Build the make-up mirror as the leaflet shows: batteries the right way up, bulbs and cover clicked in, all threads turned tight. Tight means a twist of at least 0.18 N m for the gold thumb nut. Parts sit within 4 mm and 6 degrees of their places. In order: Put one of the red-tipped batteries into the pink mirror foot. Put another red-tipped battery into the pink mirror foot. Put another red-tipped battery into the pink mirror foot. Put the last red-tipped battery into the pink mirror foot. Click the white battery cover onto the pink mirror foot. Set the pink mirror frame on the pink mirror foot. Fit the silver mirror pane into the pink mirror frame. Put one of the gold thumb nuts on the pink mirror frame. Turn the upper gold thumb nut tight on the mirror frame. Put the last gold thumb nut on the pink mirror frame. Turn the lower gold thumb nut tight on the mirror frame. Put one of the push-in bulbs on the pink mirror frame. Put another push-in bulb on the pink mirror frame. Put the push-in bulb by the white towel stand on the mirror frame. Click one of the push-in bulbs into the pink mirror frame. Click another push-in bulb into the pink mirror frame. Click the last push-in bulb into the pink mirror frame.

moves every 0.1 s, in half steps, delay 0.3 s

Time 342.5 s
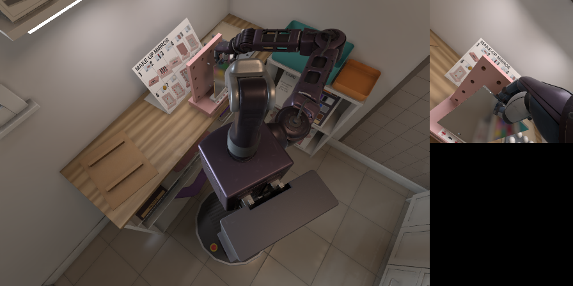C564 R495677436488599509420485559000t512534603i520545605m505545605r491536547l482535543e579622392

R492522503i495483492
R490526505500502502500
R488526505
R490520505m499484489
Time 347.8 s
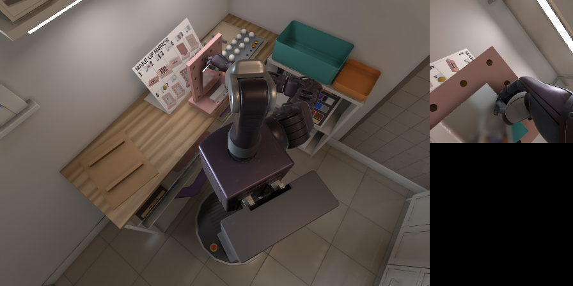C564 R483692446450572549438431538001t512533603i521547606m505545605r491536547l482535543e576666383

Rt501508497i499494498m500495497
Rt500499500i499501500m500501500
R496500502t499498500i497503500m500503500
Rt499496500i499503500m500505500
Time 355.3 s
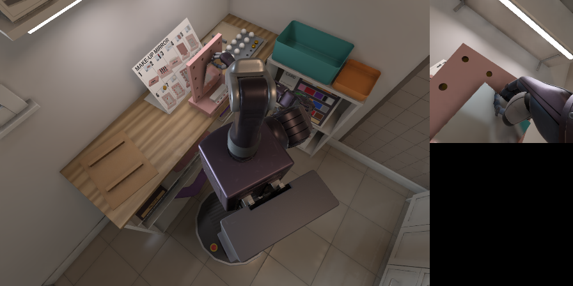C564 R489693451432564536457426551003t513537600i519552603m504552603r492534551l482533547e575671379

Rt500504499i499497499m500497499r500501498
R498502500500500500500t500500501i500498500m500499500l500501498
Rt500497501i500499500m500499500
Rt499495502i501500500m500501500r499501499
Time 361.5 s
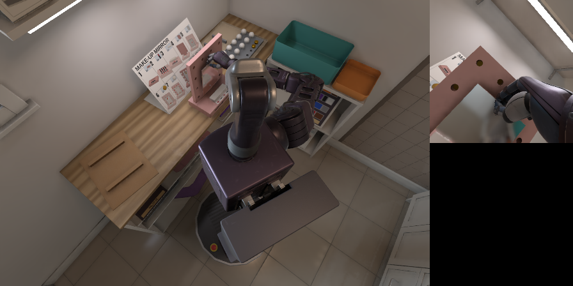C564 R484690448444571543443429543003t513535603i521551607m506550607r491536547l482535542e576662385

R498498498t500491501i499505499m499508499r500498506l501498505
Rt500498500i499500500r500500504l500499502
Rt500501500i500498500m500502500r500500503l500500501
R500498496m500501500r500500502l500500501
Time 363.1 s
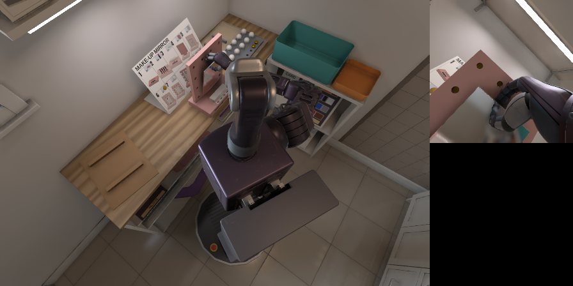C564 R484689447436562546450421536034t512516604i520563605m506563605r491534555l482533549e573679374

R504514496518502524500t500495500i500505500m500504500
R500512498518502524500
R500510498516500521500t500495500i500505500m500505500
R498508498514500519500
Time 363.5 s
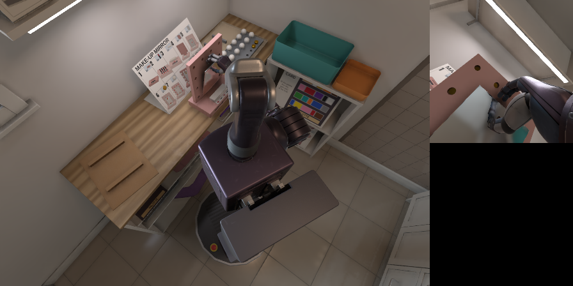C564 R485691446427542554466409525045t512511604i520568605m505569605r491534555l482533549e553697359

R498508498511500515500t500495500i500505500m500505500
R498510498511500515500
R498510498511500515500
R498510498511500513500
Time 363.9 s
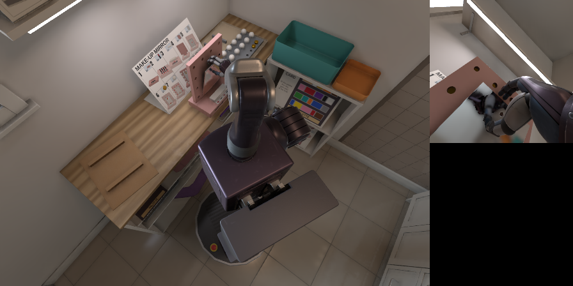C564 R486693446423525558480403515055t512506604i520573605m505574605r491534555l482533549e542699356

R498506498507500511500
hold
hold
hold
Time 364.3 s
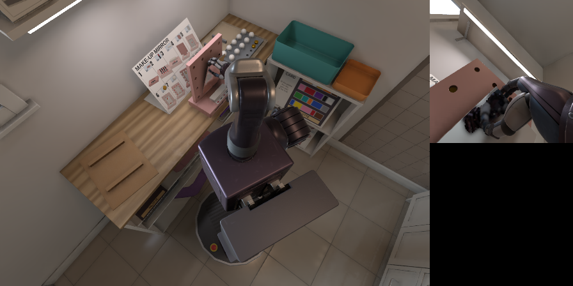C564 R486694446421512560490401507061t512503604i520576605m505576605r491534555l482533549e537699358

R500496500500500502500
R504496504498500506500
R507498509495500510500
R511502511493500513500
R511506513491502515500
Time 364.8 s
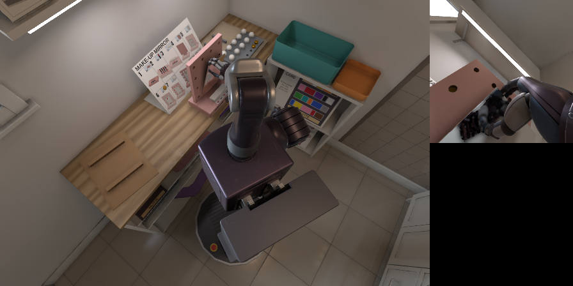C564 R486694447420510560493400507061t512503604i520576605m505576605r491534555l482533549e536698358

R511506513491502517500
R511506511491500515500
R511506511491500515500
R509504511491500513500
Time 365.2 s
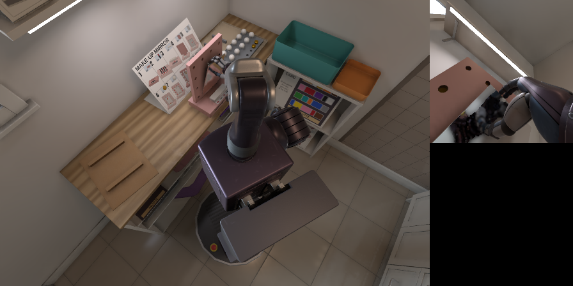C564 R488695449420505560503401513061t512503604i520576605m505576605r491534555l482533549e534697361

R505502510493500509500
R501502508496500504500
R498504504496500500500
R496504500498500498500
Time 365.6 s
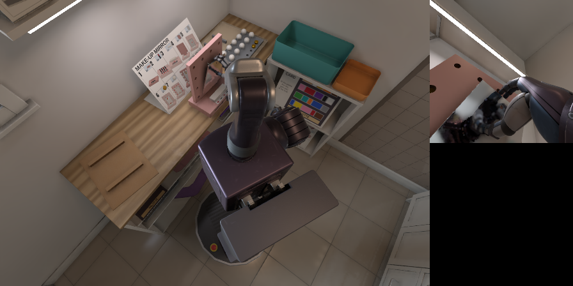C564 R491696452420500559514403519061t512503604i520576605m505576605r491534555l482533549e533695364

R496504498
hold
R498500498
hold
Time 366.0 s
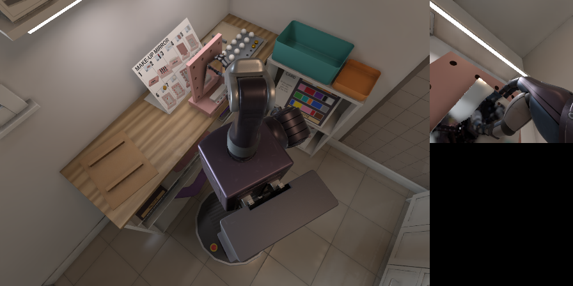C564 R491697453420501559514403521061t512503604i520576605m505576605r491534555l482533549e533695364

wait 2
R496500496
R495500494502500498500
R493500491504500494500
R491498491507500493500
R489498489509500493500
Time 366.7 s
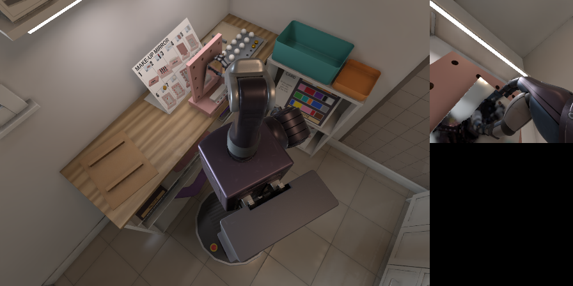C564 R490697453420501559513403520062t512503604i520577605m505577605r491534555l482533549e533695364

R489498489509500493500m500498500
R489498489507500493500
R491498489507500493500i500499501
R491498489507500493500m500497500
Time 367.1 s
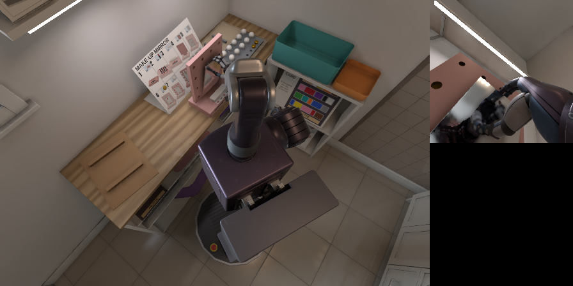C564 R488697451420503560508401514062t512502604i520577605m505578605r491534555l482533549e533696363

R489498491507500493500
R489500491506500495500
R491500491506500495500
R495500494
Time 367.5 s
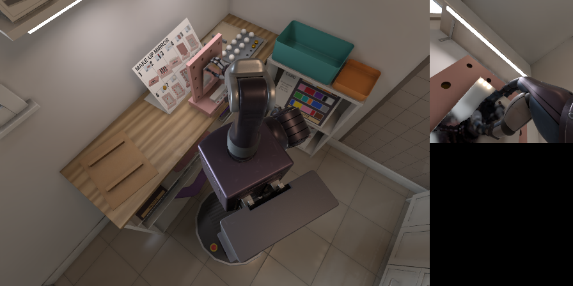C564 R486697449420504560503401510062t512502604i520577606m505578605r491534555l482533549e533696362

hold
Rm500497500
Rm500496500
Ri500498499
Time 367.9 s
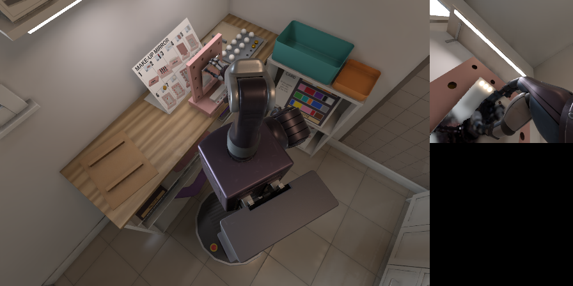C564 R485697448420504560501400508062t512502604i520577606m505577605r491534555l482533549e533697362

R496498500500500498500
R492498501498500496500
R492498503496500496500
R494498503496500496500
R494498503
R494500503498498496500t501500501i500499501
R494500502
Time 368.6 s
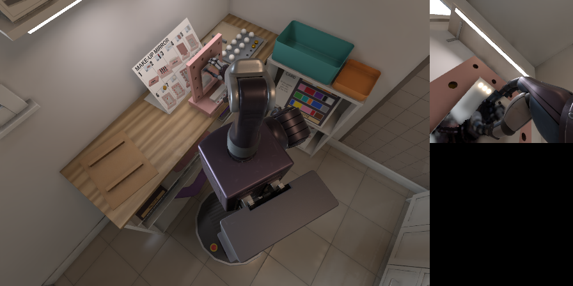C564 R484696449420507560498400509062t512502604i520576605m505577605r491534555l482533549e533697361

hold
hold
Rt500503500i500498500
Rt500510500i500495500m500494499r500500498l501500499
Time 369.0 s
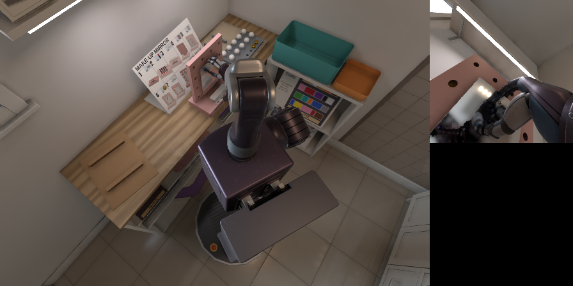C564 R484696449420509559496401510062t513502605i520576606m505577605r491534555l482533549e534696362

R496496498t501518499i499491500m500490499l501500498
R496494500502500502500r500500497
R496498500508500505500t501511499i500492500m500491499l501500498
R494502500514502505500t500504499m500492499r500500498l500500498
R492502499516502505500t500499500i500495500m500494500r500500498
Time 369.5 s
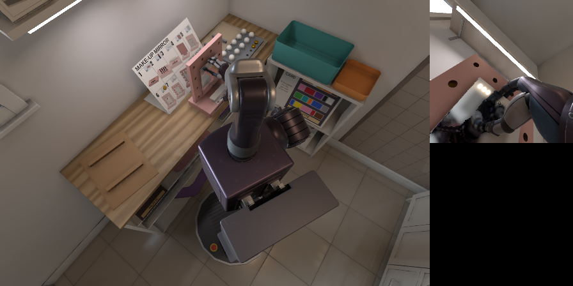C564 R484696449420509559496401510050t513511605i520573606m505574605r491534554l482533548e534696362

R492502499513500507500t499499500i500494499m500494500r500500498l500500498
R496500500510500505500t499484500i500509499m500509500r500500504l500500504
Rt499483500i500511500m500511500
Ri500509500m500509500
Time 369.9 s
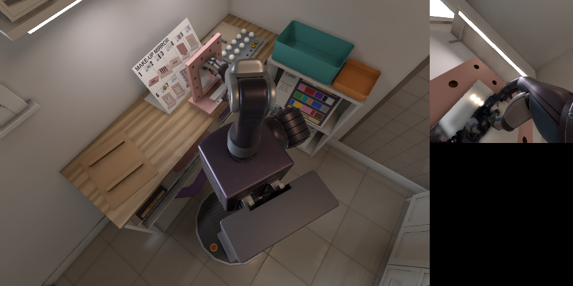C564 R483696450420501560500400501038t513516604i520567606m505567605r492534551l482533546e531694366

Rt500492499
hold
hold
R509500491t501499500
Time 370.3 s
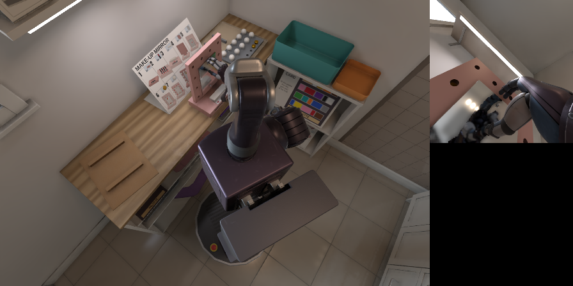C564 R483696450420498560501400498063t512501604i520577605m505577605r492534555l482533550e530693367

R524498478t501501500e528520472
R543498465t500503501e546530454
R558496453t500504500
R564496449t500503500
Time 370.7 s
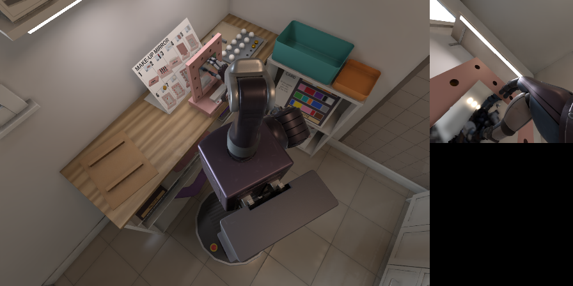C564 R484696449420498560501400498066t513498604i520577605m505577605r492534555l482533550e533695365

R560498451t500502500e561520447
R547500462
R532500473
R517498485
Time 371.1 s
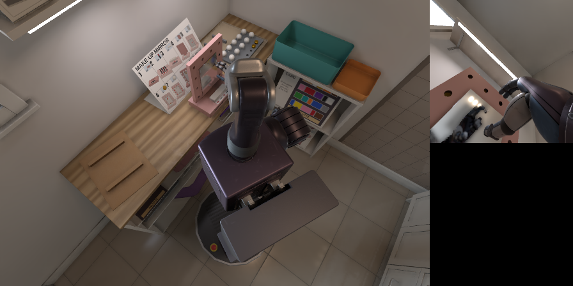C564 R496695439420499560501400499062t513502604i520577605m505577605r492534555l482533550e545701352

hold
R500500498
R498500498
hold
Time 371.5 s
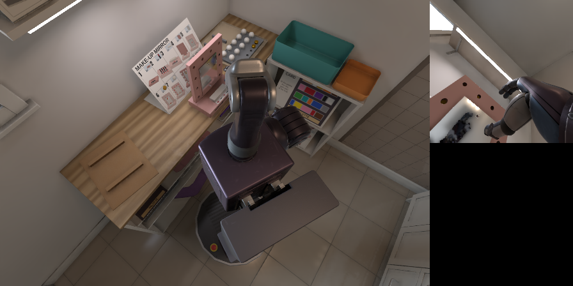C564 R503695435420498560501400498062t513502604i520577605m505577605r492534555l482533550e549702349

Rt500499500i500501500m500498500
Rt500496501i498505501m499485496
Rt500492500i495509500m499468482
Rt500490499i494510499m500466467
Rt500492498i495506498m500478465
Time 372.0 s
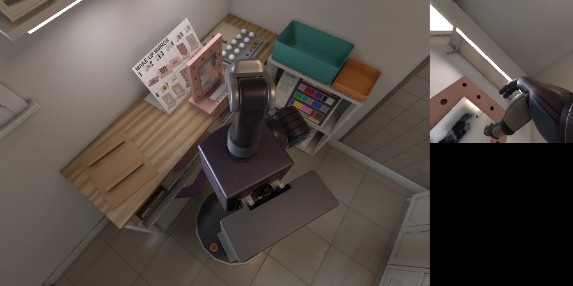C564 R503695434420498560501400498062t513501605i519579605m505572604r492534555l482533550e549702348

Rt500495499
hold
Rm500499496
hold
